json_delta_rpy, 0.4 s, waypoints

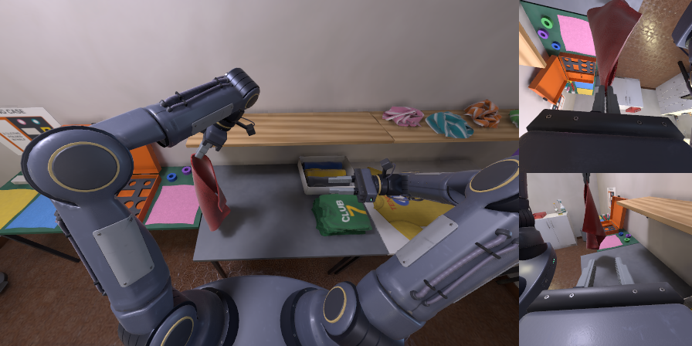R 425 -256 364, 18 95 -26, 98 -19 0, 36. L 443 178 498, -9 61 -79, -99 -15 1, 3. Base. Head 0 48. Camera 52 -1 844, 67 0 -74, 0 -100 0

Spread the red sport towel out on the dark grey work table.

{"right": {"position": {"x": 0.0, "y": 0.1, "z": 0.0}}, "left": {"position": {"x": 0.0, "y": -0.1, "z": 0.1}, "rotation": {"roll": 0.0, "pitch": 0.0, "yaw": -0.1}, "grip": 0.00}, "base": {"forward": 0.1, "left": -0.2, "turn_left": 0.0}, "head": {"pan": 0.1, "tilt": 0.0}}
